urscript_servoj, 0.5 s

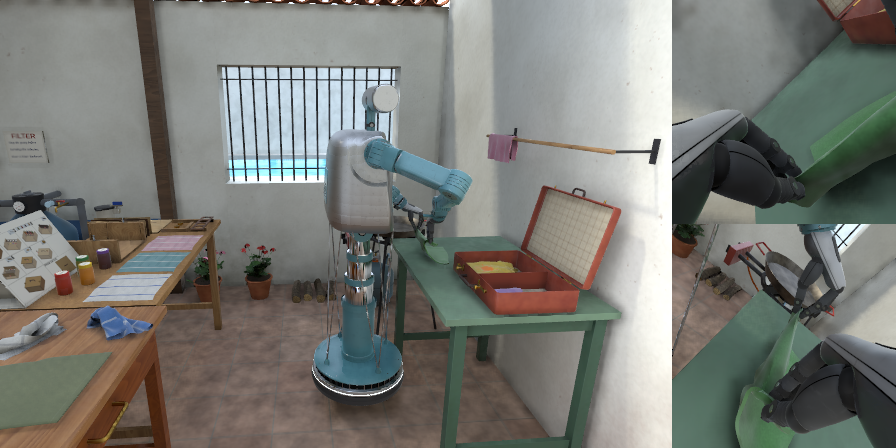R joints 75 40 -113 116 56 -30 6, 321 -62 112, 0 0 -100, 15 99 0, 0, tips 18 37 125, 21 52 126, 7 50 126. L joints 12 43 -65 133 -21 -82 74, 318 147 112, 17 0 -98, -98 0 -17, 0, tips 16 -37 126, 22 -52 126, 5 -52 126. Torso joints 400. Base. Camera -273 -1755 682, 9 96 -27, 100 -9 0
servoj([1.3117, 0.7018, -1.9699, 2.0205, 0.9787, -0.5167, 0.1055]) # right
rq_move(255) # right
set_thumb([0.018, 0.037, 0.125]) # right
set_index([0.021, 0.052, 0.126]) # right
set_middle([0.007, 0.050, 0.126]) # right
servoj([0.2009, 0.7451, -1.1391, 2.3298, -0.3650, -1.4254, 1.2913]) # left
rq_move(255) # left
set_thumb([0.016, -0.037, 0.126]) # left
set_index([0.022, -0.052, 0.126]) # left
set_middle([0.005, -0.052, 0.126]) # left
set_torso([0.400])
set_base([0.000, 0.000, 0.0000])

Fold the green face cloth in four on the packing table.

servoj([1.2201, 0.7133, -1.9324, 2.0334, 0.8371, -0.5457, 0.1955]) # right
set_thumb([0.018, 0.070, 0.111]) # right
set_index([0.020, 0.034, 0.117]) # right
set_middle([0.005, 0.039, 0.120]) # right
servoj([0.2361, 0.7745, -1.1643, 2.2831, -0.3229, -1.3429, 1.2918]) # left
set_thumb([0.019, -0.070, 0.111]) # left
set_index([0.019, -0.032, 0.116]) # left
set_middle([0.005, -0.041, 0.120]) # left
